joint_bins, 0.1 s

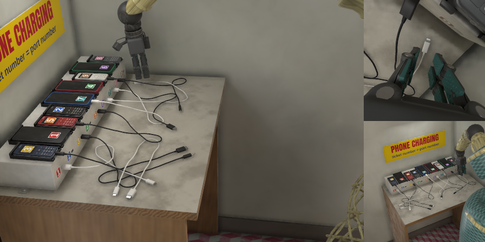R joints 121 25 -21 72 4 -51 -32, 763 -679 47, -10 -1 -100, -5 -100 1, 30. Torso joints 638. Base. Camera 825 929 802, -11 -85 -52, -99 15 -4

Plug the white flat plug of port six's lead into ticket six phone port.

128 128 128 128 128 128 128 68 128 128 128 128
